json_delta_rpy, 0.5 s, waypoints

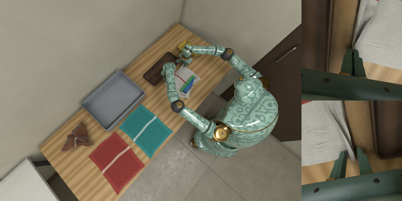R 708 -97 19, 0 -1 -100, 100 3 0, 24. L 703 125 22, -1 1 -100, -100 0 1, 2. Base. Camera 377 616 1180, 25 -22 -94, -71 -70 -2

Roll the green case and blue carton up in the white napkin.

{"right": {"position": {"x": -0.1, "y": 0.5, "z": -0.4}, "rotation": {"roll": 0.4, "pitch": 0.0, "yaw": -0.6}}, "left": {"position": {"x": -0.6, "y": -0.6, "z": -0.3}, "rotation": {"roll": 0.4, "pitch": -0.2, "yaw": 0.6}, "grip": 0.22}, "base": {"forward": -0.3, "left": 0.5, "turn_left": 0.0}}
